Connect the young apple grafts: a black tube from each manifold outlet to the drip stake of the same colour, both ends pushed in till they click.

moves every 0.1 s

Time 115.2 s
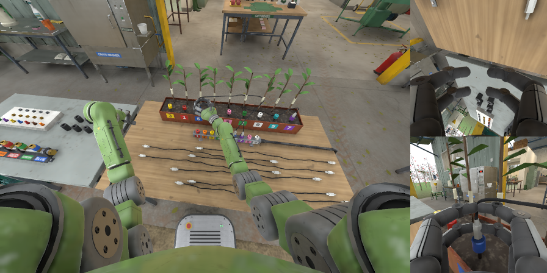C555 R491641412443493582582504557000t519493632i518505633m482509629r482487632e542634287 L392641371476583551480547414024t518520631i518480630m482480631r482520631e438618274 E500555

R503519497
hold
R502515497
hold
hold
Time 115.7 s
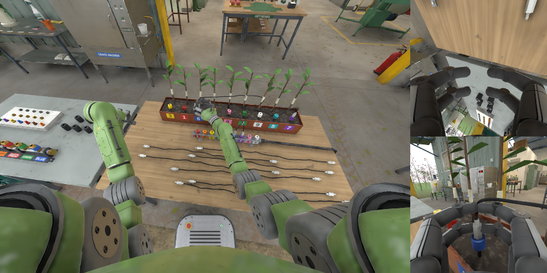C555 R491642413443492582582503557000t519493632i518505633m482509629r482486632e542634287 L392641371476583551480547414024t518520631i518480630m482480631r482520631e438618275 E500555

R502510497
R501504498
R501499499
R501495499
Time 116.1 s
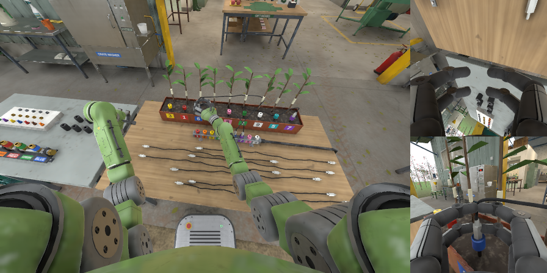C555 R491641412443494582582504557000t519493632i518505633m482509629r482486632e543634286 L392641371476583551480547414024t518520631i518480630m482480631r482520631e438618274 E500555

hold
R500495499
hold
hold
hold
